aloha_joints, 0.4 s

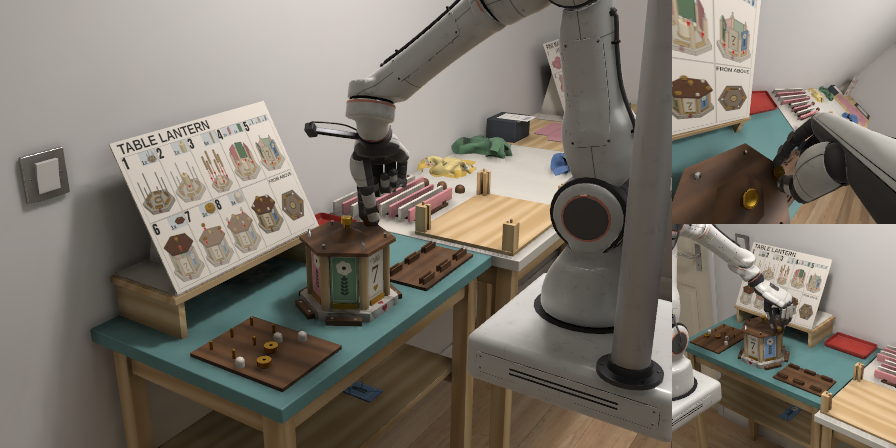R joints -5 2 126 -63 54 84, 546 -66 169, 0 0 -100, 51 -86 0, 0, tips 9 52 176, 33 83 178, 9 63 99, -14 58 89, -30 57 80. Torso joints 530. Base. Camera -338 1160 720, 58 -73 -35, -79 -61 -3
[-0.092, 0.039, 2.193, -1.098, 0.938, 1.463, 0.00, 0.009, 0.052, 0.176, 0.033, 0.083, 0.178, 0.009, 0.063, 0.099, -0.014, 0.058, 0.089, -0.030, 0.057, 0.080, 0.530, 0.000, 0.000, 0.000]

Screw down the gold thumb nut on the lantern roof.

[-0.092, 0.041, 2.194, -1.099, 0.938, 1.465, 0.00, 0.024, 0.060, 0.173, 0.023, 0.077, 0.175, 0.009, 0.063, 0.098, -0.014, 0.058, 0.089, -0.030, 0.057, 0.080, 0.530, 0.000, 0.000, 0.000]
